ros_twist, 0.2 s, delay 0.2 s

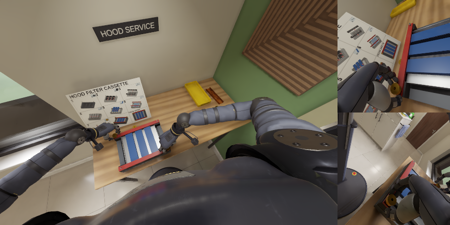R 284 -74 86, 0 0 -100, -30 95 0, 32, tips 15 23 124, 24 71 125, 7 70 125, -10 41 65, -21 39 59. L 454 219 86, -1 0 -100, -67 74 1, 32, tips 14 -24 124, 24 -70 125, 6 -71 125, -10 -41 65, -22 -40 59. Base. Head -18 58. Camera 116 -21 747, 50 -16 -85, -31 -95 0

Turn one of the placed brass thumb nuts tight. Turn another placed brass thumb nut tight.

right_twist: {linear: {x: 0.000, y: 0.002, z: 0.000}, angular: {x: 0.00, y: -0.02, z: 1.96}}
right_gripper: {position: 0.032}
right_thumb: {thumb_x: 0.000, thumb_y: 0.000, thumb_z: 0.000}
right_index: {index_x: 0.000, index_y: 0.000, index_z: 0.000}
right_middle: {middle_x: 0.000, middle_y: 0.000, middle_z: 0.000}
right_ring: {ring_x: 0.000, ring_y: 0.000, ring_z: 0.000}
right_little: {little_x: 0.000, little_y: 0.000, little_z: 0.000}
left_twist: {linear: {x: 0.002, y: 0.003, z: 0.001}, angular: {x: 0.01, y: -0.01, z: 1.95}}
left_gripper: {position: 0.032}
left_thumb: {thumb_x: 0.000, thumb_y: 0.000, thumb_z: 0.000}
left_index: {index_x: 0.000, index_y: 0.000, index_z: 0.000}
left_middle: {middle_x: 0.000, middle_y: 0.000, middle_z: 0.000}
left_ring: {ring_x: 0.000, ring_y: 0.000, ring_z: 0.000}
left_little: {little_x: 0.000, little_y: 0.000, little_z: 0.000}
cmd_vel: {linear: {x: 0.000, y: 0.000}, angular: {z: 0.00}}
head: {pan: 0.00, tilt: 0.00}
